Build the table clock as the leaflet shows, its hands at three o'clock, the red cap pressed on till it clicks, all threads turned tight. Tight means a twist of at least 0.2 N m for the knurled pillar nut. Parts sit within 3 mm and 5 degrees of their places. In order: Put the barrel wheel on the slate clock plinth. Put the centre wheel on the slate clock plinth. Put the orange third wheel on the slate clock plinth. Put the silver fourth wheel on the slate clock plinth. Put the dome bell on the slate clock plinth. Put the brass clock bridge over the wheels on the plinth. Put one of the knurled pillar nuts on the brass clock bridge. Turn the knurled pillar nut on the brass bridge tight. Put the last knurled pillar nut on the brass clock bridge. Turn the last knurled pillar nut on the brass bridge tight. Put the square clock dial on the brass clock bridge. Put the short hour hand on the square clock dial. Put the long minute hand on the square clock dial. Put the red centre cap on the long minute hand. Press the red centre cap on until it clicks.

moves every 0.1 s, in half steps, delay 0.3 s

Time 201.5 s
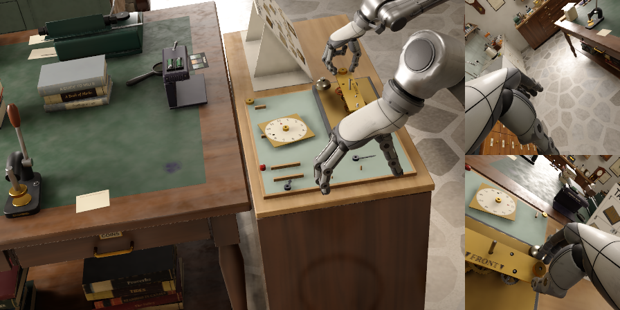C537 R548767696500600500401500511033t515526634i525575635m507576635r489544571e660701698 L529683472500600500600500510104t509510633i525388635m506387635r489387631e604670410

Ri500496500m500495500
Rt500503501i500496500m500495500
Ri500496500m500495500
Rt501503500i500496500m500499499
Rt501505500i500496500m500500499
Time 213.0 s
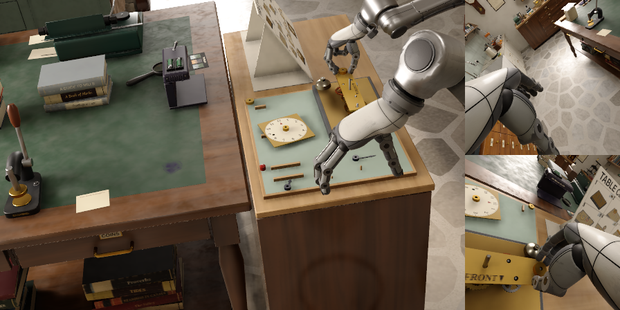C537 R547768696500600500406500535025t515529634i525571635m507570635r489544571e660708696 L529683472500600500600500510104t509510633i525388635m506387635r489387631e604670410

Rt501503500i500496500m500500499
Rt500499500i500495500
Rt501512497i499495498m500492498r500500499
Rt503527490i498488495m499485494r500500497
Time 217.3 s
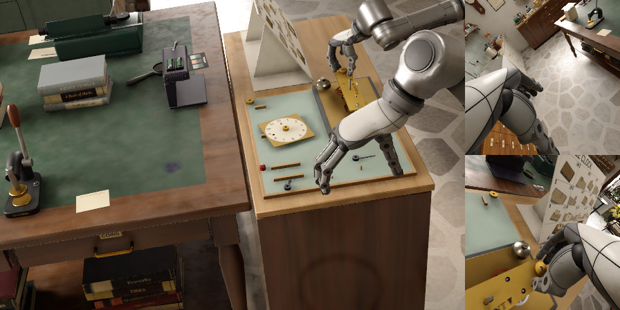C537 R547766696500600500436500577033t515526634i526575635m507575635r489543571e653719692 L529683472500600500600500510104t509510633i525388635m506387635r489387631e604670410

R502478499
hold
hold
hold
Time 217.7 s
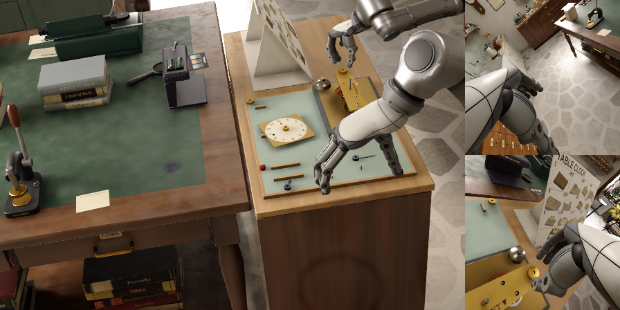C537 R548760696500600500436500577033t515526634i526575635m507575635r489543571e652716693 L529683472500600500600500510104t509510633i525388635m506387635r489387631e604670410

B500497500
B500488500
B500475500
B500462500
B500453499
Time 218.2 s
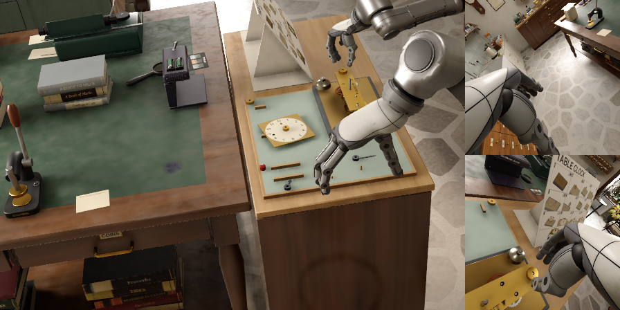C537 R547759697500600500436500577033t515526634i526575635m507575635r489543571e652716696 L529683473500600500600500510104t509510633i525388635m506387635r489387631e604670413

B500446499
B501443500
R503496498 B501443500
B500447499
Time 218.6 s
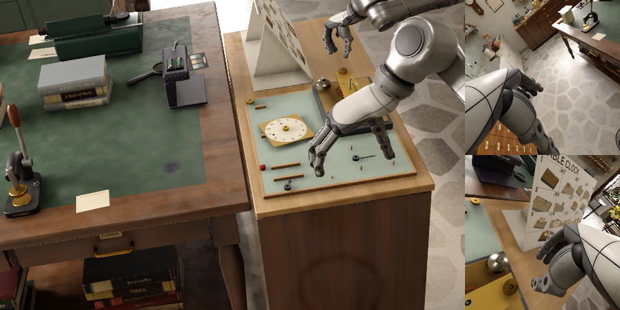C537 R546760715500600500436500577033t515526634i526575635m507575635r489543571e650716715 L527683491500600500600500509104t509510633i525388635m506387635r489387631e602670433

B500453500
B500462500
B500474499
B500487499
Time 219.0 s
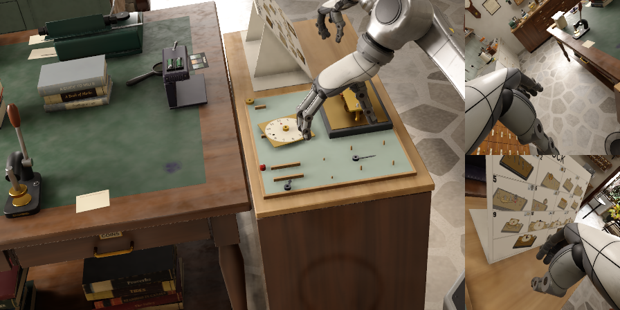C537 R543760740500600499436500577033t515526634i526575635m507575635r489543571e648716739 L524683516500600500600500509104t509510633i525388635m506387635r489387631e600670456

hold
hold
hold
hold
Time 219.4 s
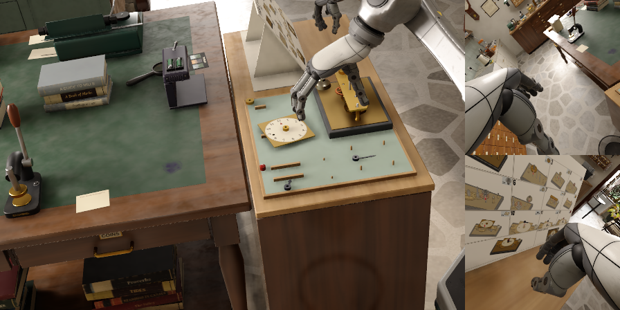C537 R543760750500600499436500577033t515526634i526575635m507575635r489543571e648716746 L523683526500600500600500509104t509510633i525388635m506387635r489387631e599670463

R502468503500496500500i500501500 L502498506
R502428499500492500500
R501402494500490500500
R494394489500488500500
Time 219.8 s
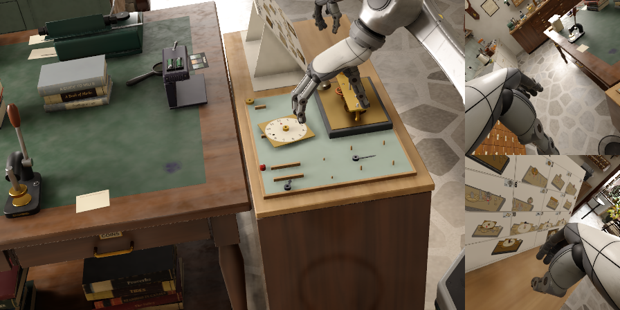C537 R543759749500600500436500577033t515526634i526575635m507575635r489543571e648715746 L523683525500600500600500509104t509510633i525388635m506387635r489387631e599670463

R477398479500488500500e465442513
R458410467500488500500 L502498499
R439436451500488500500
R426458440500488500500
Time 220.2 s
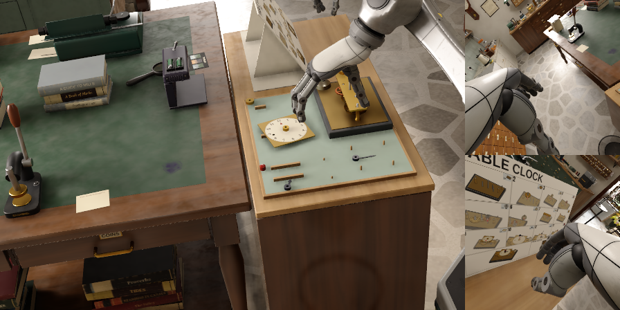C537 R541738747500600500430500571033t515526634i526576635m507575635r489543571e644704750 L523683525500600500600500509104t509510633i525388635m506387635r489387631e599670463

R421472434500488500500
R419480431498488501500
R419482431498488501500
R419484431500488503500
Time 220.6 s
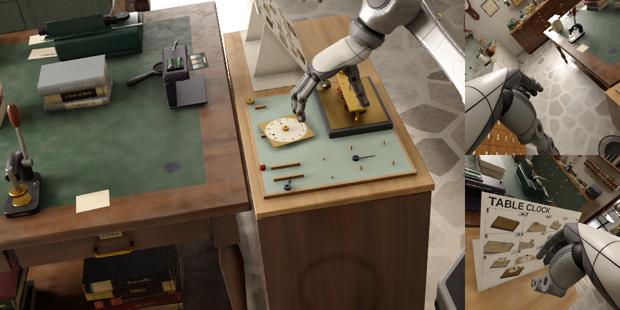C537 R527726737501600500424500565033t515526634i526576635m507575635r489543571e626697748 L523683525500600500600500509104t509510633i525388635m506387635r489387631e599670463

R418484429500488503500
R416486430500486503500
R416486430500486503500
R418488429500488503500
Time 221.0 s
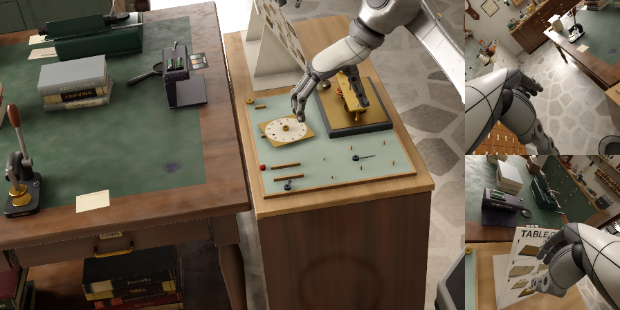C537 R509723722501600500418501558033t515526634i526576635m507575635r489543571e605700739 L523683525500600500600500509104t509510633i525388635m506387635r489387631e599670463

R419502431500488503500
R424522434501488502500
R443556450501488502500
R463586467501488504500
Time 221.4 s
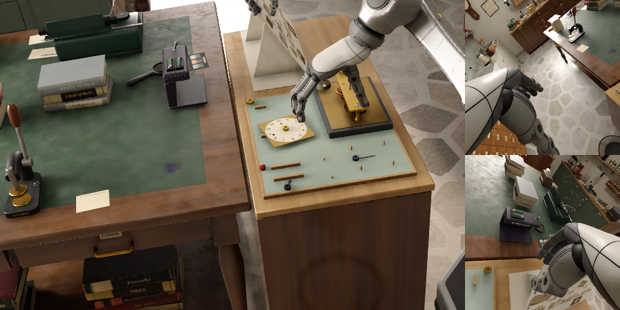C537 R490720707501600499413501549033t515526634i526576635m507575635r489543571e587702726 L523683525500600500600500509104t509510633i525388635m506387635r489387631e599670463

R485604484501488504500
R498608494500488503500e518548494
R502610499500488503500e520546497
R503614498498488501500
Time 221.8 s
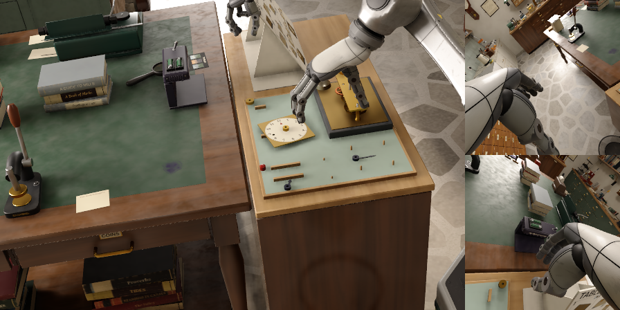C537 R478734698501600500409501541033t515526634i526576635m507575635r489543571e582709719 L523683525500600500600500509104t509510633i525388635m506387635r489387631e599670463

R503614498498488501500
R504610499500488503500
R504596499501488502500
R504578499501492502500
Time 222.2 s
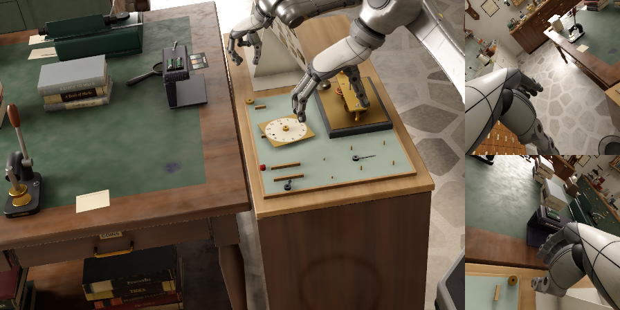C537 R478758697501600500406501533033t515526634i526576635m507575635r489543571e586719718 L523683525500600500600500509104t509510633i525388635m506387635r489387631e599670463

R505544496
R503514498498498501500
hold
hold
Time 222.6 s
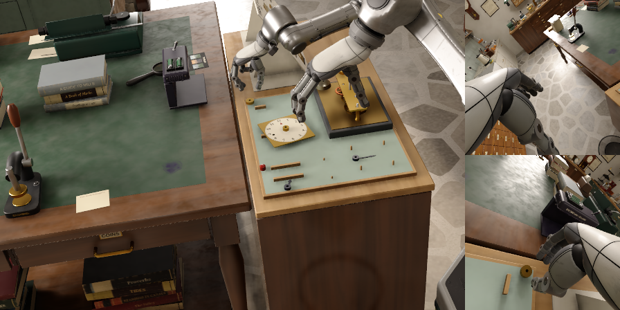C537 R478777697501600500403501526033t515526634i526576635m507575635r489543571e589726715 L523683525500600500600500509104t509510633i525388635m506387635r489387631e599670463

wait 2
R503498500
hold
R503498500
hold
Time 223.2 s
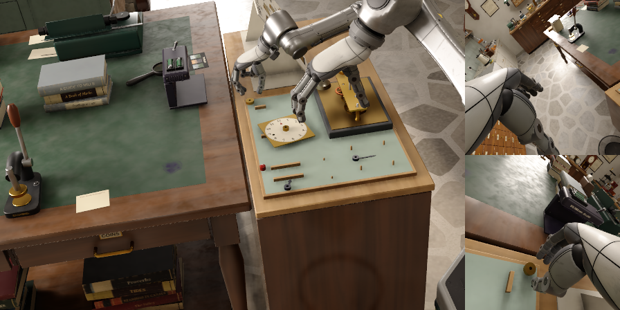C537 R478778697500600499403500525033t515526634i526576635m507575635r489543571e589726715 L523683525500600500600500509104t509510633i525388635m506387635r489387631e599670463

hold
R496512491503500500500
R491526484
R493530488
R499526496
R502516499
hold
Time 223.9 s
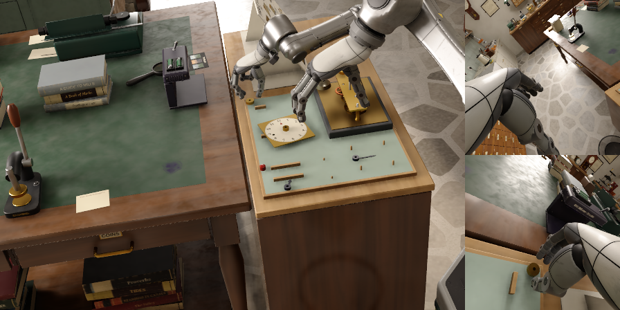C537 R476782696500600500403500525033t515526634i526576635m507575635r489543571e587728712 L523683525500600500600500509104t509510633i525388635m506387635r489387631e599670463

hold
Rt500502500m500499500
Rt501505500i500496500m500496500
Rm500496500
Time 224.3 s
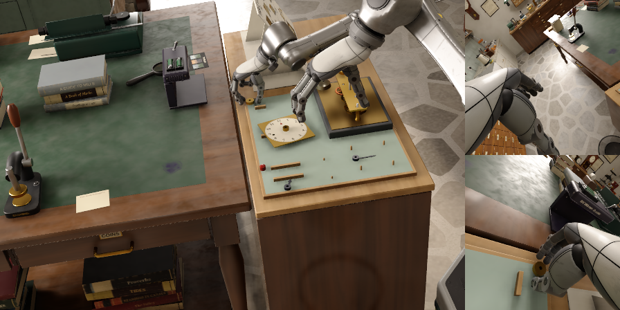C537 R476785695500600501403500525033t515526634i526576635m507575635r489543571e587729711 L523683525500600500600500509104t509510633i525388635m506387635r489387631e599670463

Rt501505500m500496500
Rt501504500i500496500m500496500
Rt501505500m500496500
Rt501505500i500496500m500496500
Rt501505500i500496500m500498500
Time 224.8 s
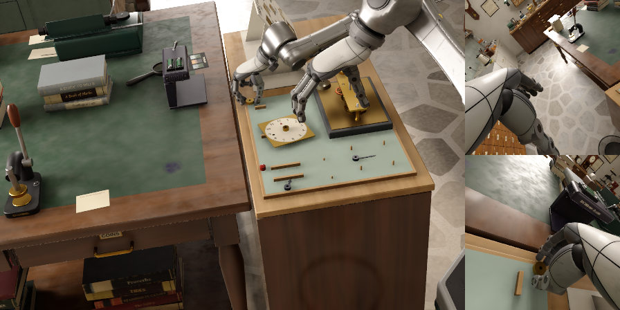C537 R476785695500600501403500525025t515530634i526572635m507571635r489543571e587729711 L523683525500600500600500509104t509510633i525388635m506387635r489387631e599670463

Rt500502499i500496500m500501500
Ri500496500
Rt501506499i499500500m500497499
Rt501511498i499498499m500495499r500500498
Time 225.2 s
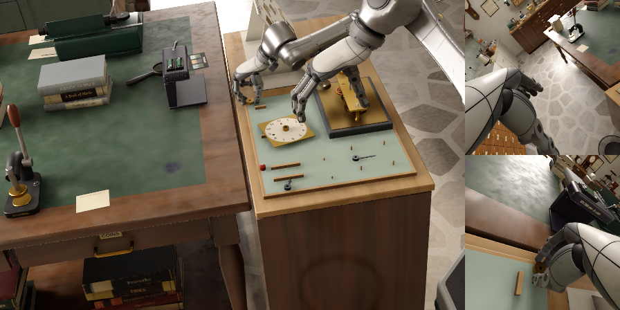C537 R476785695500600500403500525019t515532635i526567635m507568636r489543571e587729711 L523683525500600500600500509104t509510633i525388635m506387635r489387631e599670463

Rt501513498r500500497
Rt501512497i500496499m500495499r500500497
Rt501511497m500494498r500500497
Rt501512496i499495498r500500497
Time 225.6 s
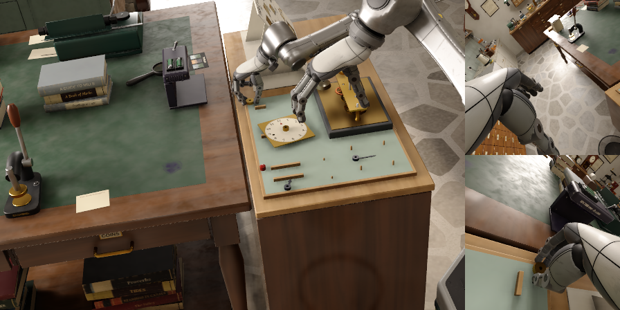C537 R476785695500600501403500525017t516534635i525567635m507568636r489544570e587729711 L523683525500600500600500509104t509510633i525388635m506387635r489387631e599670463

Rt501512496i499495498m499493497r500500497
Rt501512496r500501497
R503490500t501512497r500501497
R503480500t501512497m500494498r500501497
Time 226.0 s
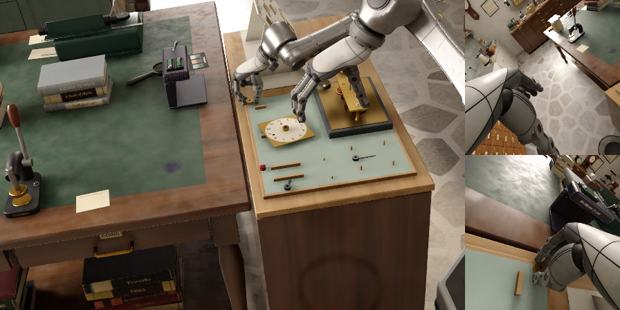C537 R476785695500600501403500525017t516534634i526567635m507568636r489544566e587729711 L523683525500600500600500509104t509510633i525388635m506387635r489387631e599670463

R502470499t501512497r500501497
R502464499t501512497e492480506
R503456500t501512497r500501498
R503452500t500512497r500501499
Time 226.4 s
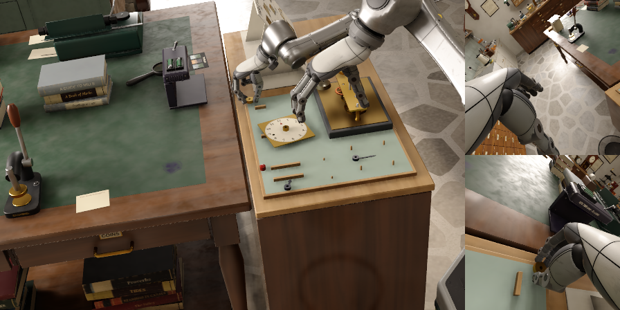C537 R476783695500600501403500525016t516534634i526567635m506568635r489545562e587728712 L523683525500600500600500509104t509510633i525388635m506387635r489387631e599670463

R502468499t500512497
Rt500512497
Rt500512497
Rt500512497m500493497
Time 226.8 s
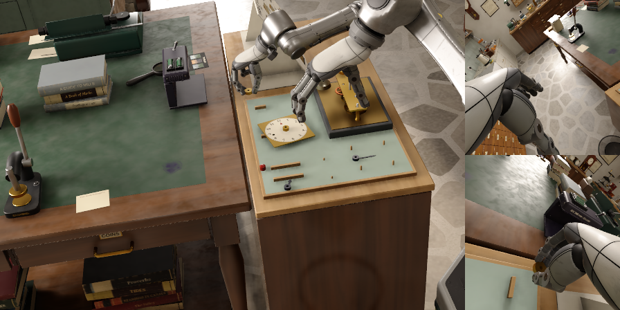C537 R476774695500600501403499525016t516534635i526567635m507568636r489546560e587724715 L523683525500600500600500509104t509510633i525388635m506387635r489387631e599670463

Rt500512496
Rt500512496 B500506500
Rt500512496 B500516500
Rt500512497 B500527499
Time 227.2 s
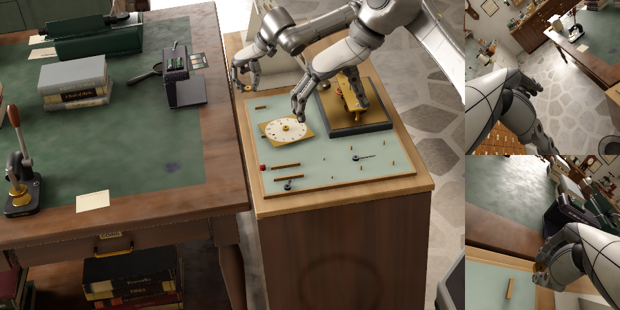C537 R476774695500600501403500525016t516534635i526567635m507568635r489546560e587724714 L523683525500600500600500509104t509510633i525388635m506387635r489387631e599670463

Rt500512497 B499537500
Rt500512497 B499546500
Rt500512497 B499554499
Rt500512497 B499560499
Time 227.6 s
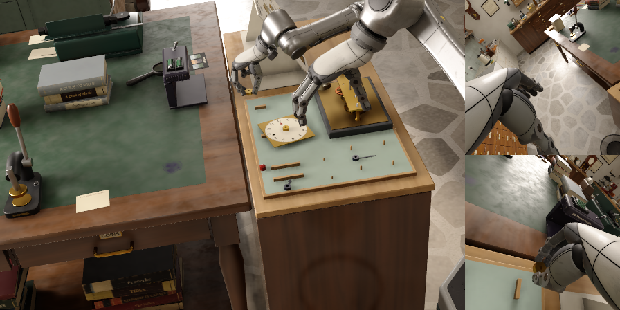C537 R477774688500600500403500525016t516534634i526567635m507568635r489546560e588724703 L524683517500600499600500509104t509510633i525388635m506387635r489387631e600670451

Rt500512496 B499564499
Rt500512496 B500565500
Rt500512496 B499564500
Rt500512497 B499562499
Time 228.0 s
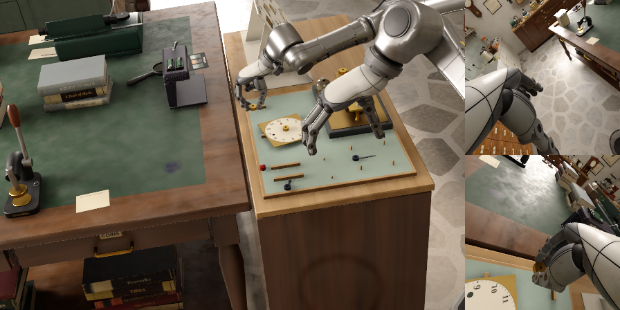C537 R480774663500600500403500525016t516534635i526567635m507568635r489546560e591724678 L526683492500600500600500509104t509510633i525388635m506387635r489387631e603670426

Rt500512497 B499558499
R502498503t500512497 B499552500
Rt500512497 B500544500
Rt499512497 B500535500
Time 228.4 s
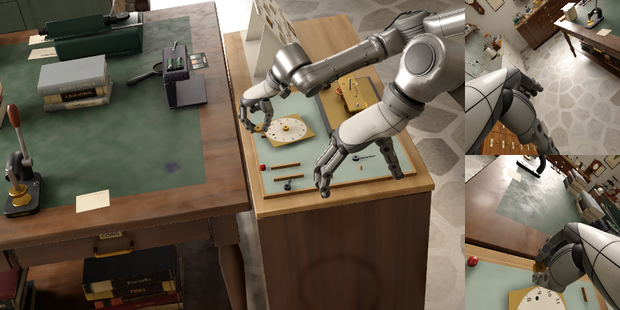C537 R483773635500600501403500526016t516534634i526567635m507568635r489546560e594724651 L529683464500600500600500509104t509510633i525388635m506387635r489387631e605670399

Rt499512497 B500524500
Rt499512497 B500512500
Rt499512497
Rt499512496
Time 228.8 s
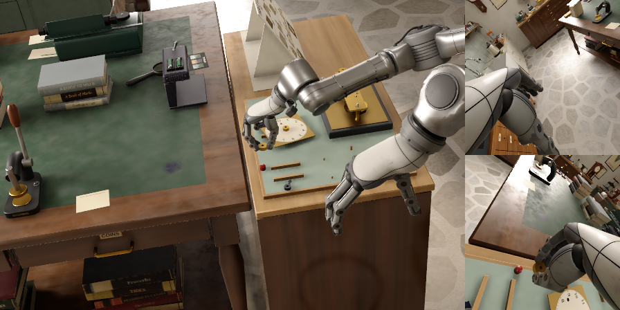C537 R485773617500600501403500526016t516534635i526567635m507568635r489546560e596724635 L531684446500600500600500509104t509510633i525388635m506387635r489387631e606670384

Rt499512496
Rt499512497
Rt499512497
Rt499512497
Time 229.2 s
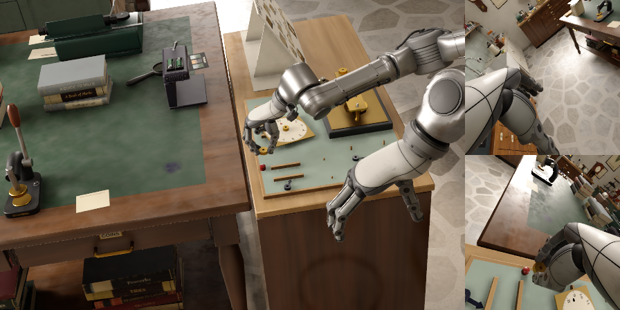C537 R485774616500600500403500526016t516534634i526567635m507568635r489546560e596724634 L531683446500600500600500509104t509510633i525388635m506387635r489387631e606670383

Rt499512497
Rt499512497
Rt499512497
Rt499512496
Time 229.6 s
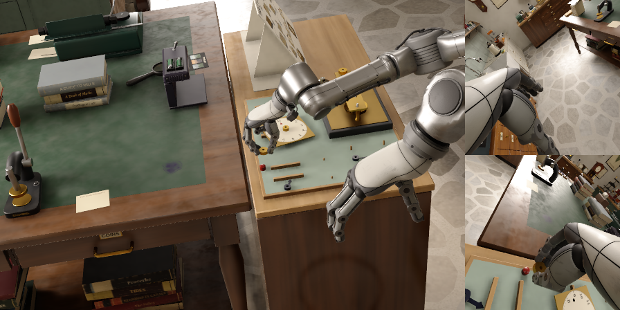C537 R485773616500600501403500526016t516534635i526567635m507568635r489546560e596724634 L531683445500600500600500509104t509510633i525388635m506387635r489387631e607670383

R512494503500494500500t499512496
R531490512500486500500t499512497
R549488523500476500500t499512497
R561484532500470500500t499512497
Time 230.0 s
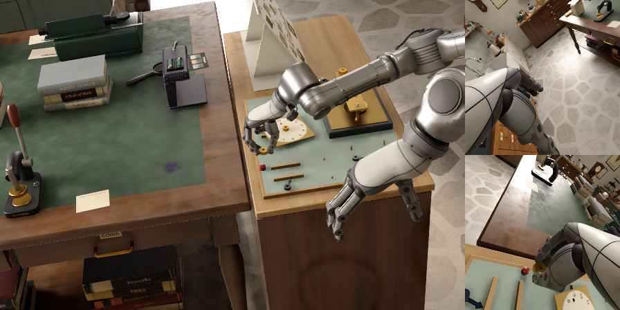C537 R485774616500600500403500525016t516534635i526567635m507568635r489546560e597724635 L531683445500600500600500509104t509510633i525388635m506387635r489387631e606670383

R568484534500466500500t499512497i499496499
R568484534499464498500t499512497
R567484533499464498500t499512497
R567482533497466500500t499512497
